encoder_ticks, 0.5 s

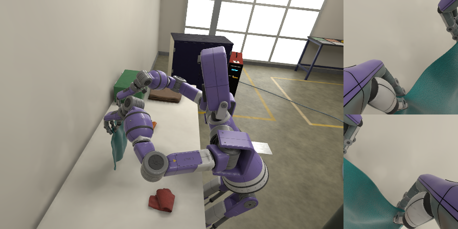R joints 119 49 -70 100 71 -77 36, 593 -170 317, 8 3 -100, 97 25 8, 0, tips 16 40 125, 21 53 126, 2 47 126, -12 47 121. L joints 117 27 -67 96 59 -86 49, 592 24 318, 8 -3 -100, -96 25 -9, 0, tips 15 -41 125, 22 -50 126, 3 -49 126, -13 -46 122. Torso joints 418. Base. Camera 318 872 991, -1 -84 -54, -99 -5 9
3399,2604,1255,3183,2852,1175,2459,0,16,40,125,21,53,126,2,47,126,-12,47,121,3376,2350,1288,3137,2719,1070,2608,0,15,-41,125,22,-50,126,3,-49,126,-13,-46,122,418,0,0,2048

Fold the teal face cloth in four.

3400,2604,1254,3187,2843,1174,2462,0,20,78,104,19,29,114,6,36,119,-12,47,121,3377,2347,1284,3133,2712,1068,2611,0,20,-77,105,18,-27,114,5,-36,119,-13,-47,122,418,0,0,2048
